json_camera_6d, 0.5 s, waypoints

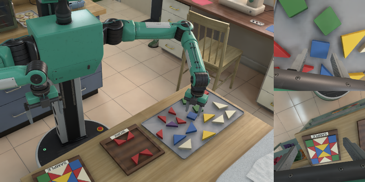R -363 98 1166, -4 78 62, 86 -29 41, 110. L 297 108 1541, -4 78 62, 86 35 -38, 56. Base. Camera 1853, 4 -79 -62
{"right": {"position": [-0.363, 0.098, 1.166], "rotation": [-0.502, -0.551, 0.667, 0.864, -0.286, 0.415], "gripper": 0.110}, "left": {"position": [0.297, 0.108, 1.541], "rotation": [0.509, -0.515, 0.690, 0.860, 0.345, -0.376], "gripper": 0.056}, "base": [0.000, 0.000, 0.000]}

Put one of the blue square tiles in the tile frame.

{"right": {"position": [-0.363, 0.098, 1.166], "rotation": [-0.502, -0.551, 0.667, 0.864, -0.286, 0.414], "gripper": 0.110}, "left": {"position": [0.297, 0.125, 1.554], "rotation": [0.508, -0.515, 0.690, 0.860, 0.345, -0.376], "gripper": 0.056}, "base": [0.000, 0.000, 0.000]}
